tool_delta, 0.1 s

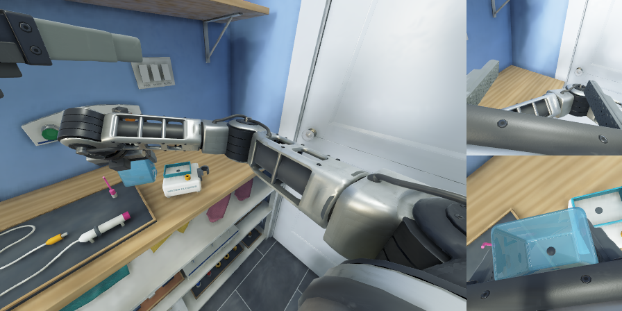R -290 269 381, -17 76 63, 97 0 26, 85. L -155 -11 205, 42 7 90, 90 12 -43, 110. Camera 418, 0 55 84, 100 0 0

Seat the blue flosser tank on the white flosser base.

R500501500500500500486 L500500500500500500500
